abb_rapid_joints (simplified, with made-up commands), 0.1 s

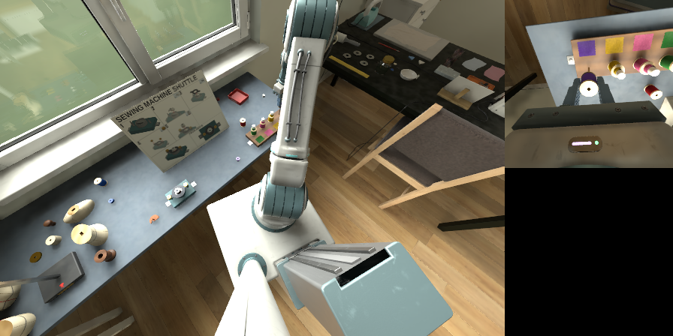R joints 33 45 0 91 0 43 -49, 537 -303 114, 1 0 -100, -29 96 0, 30. Torso joints 533. Base. Camera -21 124 762, 39 -18 -91, -42 -91 0
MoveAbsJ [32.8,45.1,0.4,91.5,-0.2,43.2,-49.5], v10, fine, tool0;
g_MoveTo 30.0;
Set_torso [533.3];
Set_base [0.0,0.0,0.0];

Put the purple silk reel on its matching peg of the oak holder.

MoveAbsJ [32.8,45.5,0.4,91.5,-0.2,42.7,-49.5], v30, fine, tool0;
g_MoveTo 18.7;
Set_base [0.1,0.0,0.0];
